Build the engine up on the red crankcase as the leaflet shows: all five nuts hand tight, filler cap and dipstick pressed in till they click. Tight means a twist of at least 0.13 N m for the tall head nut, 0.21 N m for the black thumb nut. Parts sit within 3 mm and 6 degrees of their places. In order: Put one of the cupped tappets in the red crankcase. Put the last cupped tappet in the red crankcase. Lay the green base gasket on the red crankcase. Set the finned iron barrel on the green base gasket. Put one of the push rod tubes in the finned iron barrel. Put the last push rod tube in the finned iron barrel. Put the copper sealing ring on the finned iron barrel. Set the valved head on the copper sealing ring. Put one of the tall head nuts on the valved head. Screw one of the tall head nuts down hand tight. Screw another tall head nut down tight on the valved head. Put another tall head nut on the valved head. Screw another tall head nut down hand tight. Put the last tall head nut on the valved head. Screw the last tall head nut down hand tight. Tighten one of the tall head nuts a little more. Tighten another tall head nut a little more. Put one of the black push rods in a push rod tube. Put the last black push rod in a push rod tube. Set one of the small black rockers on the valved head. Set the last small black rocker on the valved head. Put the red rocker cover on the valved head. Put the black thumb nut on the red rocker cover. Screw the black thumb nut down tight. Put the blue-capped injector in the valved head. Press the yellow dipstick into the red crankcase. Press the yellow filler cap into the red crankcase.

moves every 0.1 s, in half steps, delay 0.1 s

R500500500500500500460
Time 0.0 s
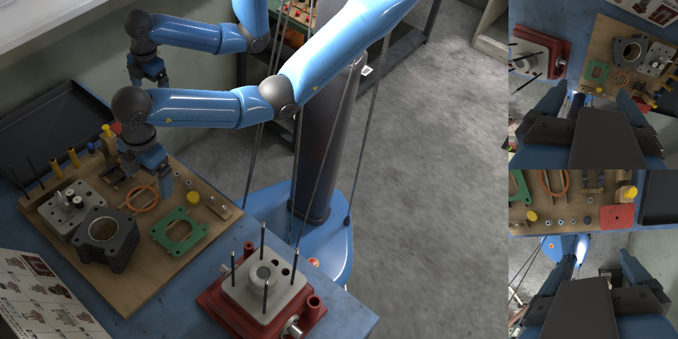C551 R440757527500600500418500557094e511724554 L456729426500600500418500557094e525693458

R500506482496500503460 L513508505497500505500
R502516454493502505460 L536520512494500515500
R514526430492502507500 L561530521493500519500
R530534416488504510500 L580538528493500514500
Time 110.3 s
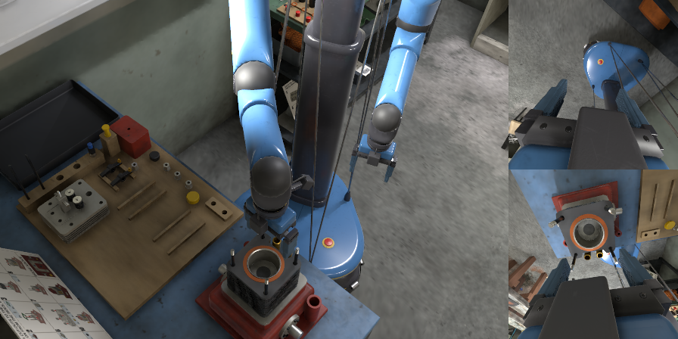C551 R522745402504600505427499568094e512700478 L599803495500600500406500535094e624719567

hold
R500498500500500500460
hold
hold
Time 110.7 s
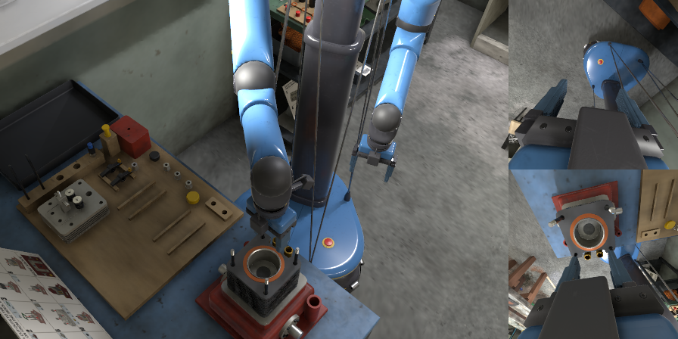C551 R522745402504600505427499568046e512700478 L599803496500600500406500535094e624719567

hold
R496502503500502500500
R473508513499516502500
R449516525500528504500
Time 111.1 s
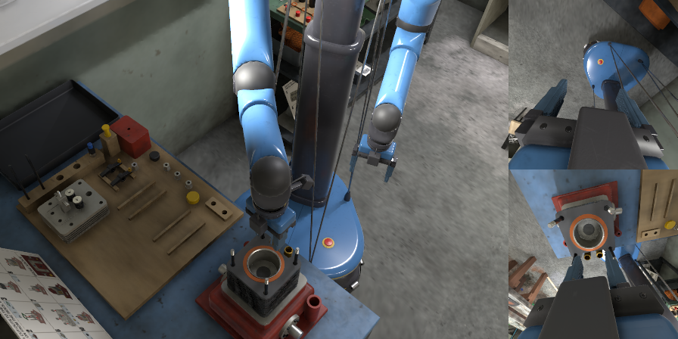C551 R520745403503600505430499572042e511702479 L599803495500600500406500535094e624719567

R437522530500534504500
R436524532500536504500
R435524534502536505500
R434524531501536507500
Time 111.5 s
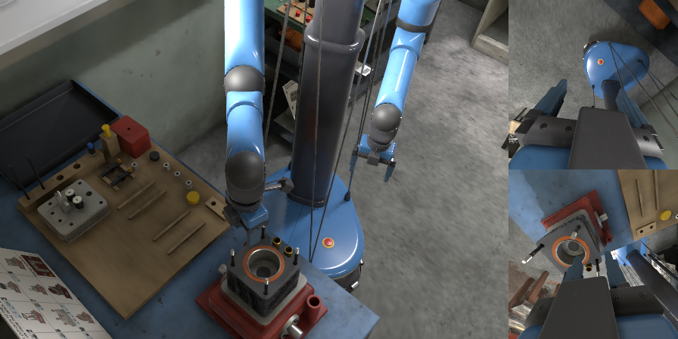C551 R506750410501600504452497588042e505710485 L599803496500600500406500535094e624719567

R436524532499536506500
R440522530500534504500
R451516524500526504500
R464512517501518503500
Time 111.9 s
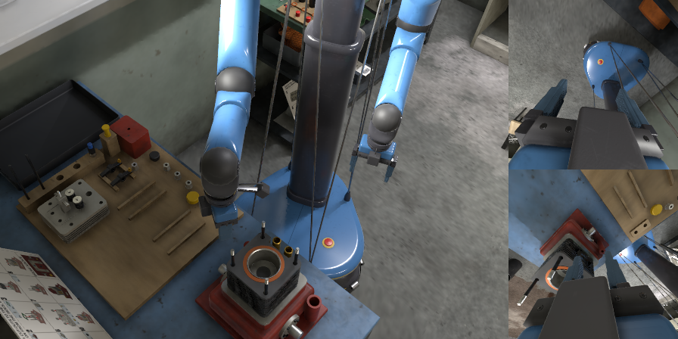C551 R493755416498600504475496597042e500715491 L599803496500600500406500535094e624719567

R482506509501510503500
hold
R502500501
hold
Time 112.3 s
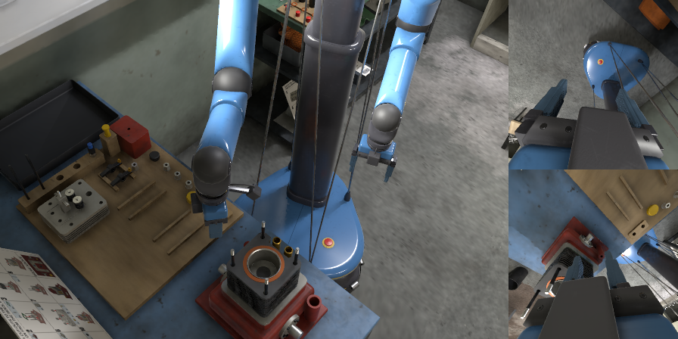C551 R490756417497600504479495598042e499716492 L599803495500600500406500535094e624719567

B500499500
B500492500
B500479500
B501465499
